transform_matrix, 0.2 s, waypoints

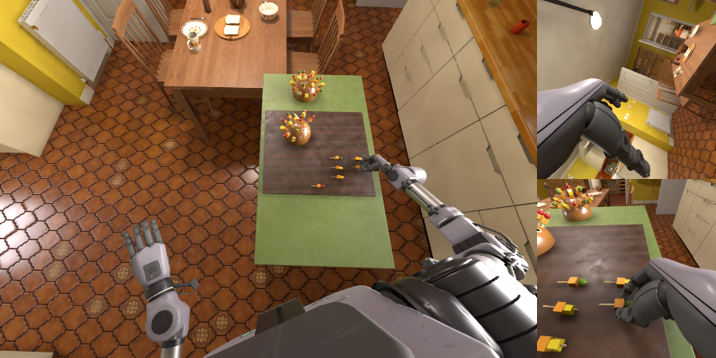R 360 -559 23, 22 53 -82, 78 -60 -18, 4, tips 15 33 125, 22 61 126, 5 43 74, -11 40 66, -27 37 59. L 331 315 261, 68 42 -61, -73 29 -62, 96, tips 15 12 123, 26 -105 124, 5 -106 125, -16 -106 122, -40 -102 103. Base. Camera 209 -18 840, 29 -11 -95, -35 -94 0
right matrix: 0.588 0.777 0.224 0.360 0.597 -0.605 0.527 -0.559 0.545 -0.176 -0.820 0.023; gripper: 0.004; thumb: 0.015 0.033 0.125; index: 0.022 0.061 0.126; middle: 0.005 0.043 0.074; ring: -0.011 0.040 0.066; little: -0.027 0.037 0.059
left matrix: 0.085 -0.730 0.678 0.331 -0.863 0.286 0.417 0.315 -0.499 -0.620 -0.605 0.261; gripper: 0.096; thumb: 0.015 0.012 0.123; index: 0.026 -0.105 0.124; middle: 0.005 -0.106 0.125; ring: -0.016 -0.106 0.122; little: -0.040 -0.102 0.103
base: 0.000 0.000 0.000

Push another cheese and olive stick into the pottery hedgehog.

right matrix: 0.589 0.776 0.224 0.359 0.597 -0.605 0.527 -0.559 0.545 -0.176 -0.820 0.023; gripper: 0.000; thumb: 0.017 0.048 0.119; index: 0.020 0.046 0.120; middle: 0.005 0.043 0.072; ring: -0.011 0.040 0.064; little: -0.027 0.037 0.057
left matrix: 0.085 -0.730 0.678 0.331 -0.863 0.287 0.417 0.315 -0.499 -0.620 -0.605 0.261
